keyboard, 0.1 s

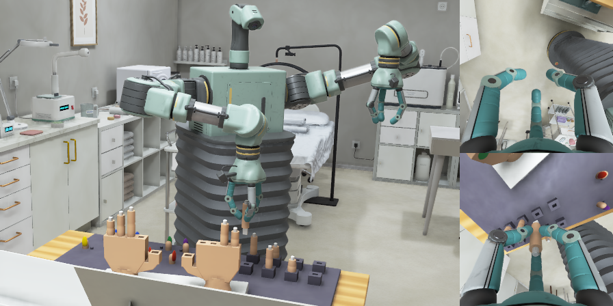R 57 479 1441, 0 100 0, -27 0 96, 12, tips 0 -15 146, 12 7 146, -12 7 146. L 464 264 1739, 0 100 0, -89 0 -46, 39, tips 0 27 147, 24 -14 147, -24 -14 147. Base. Camera 653, 1 22 98, 100 -4 0

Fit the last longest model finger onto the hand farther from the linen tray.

R> a7 r19 s11 q1 x12
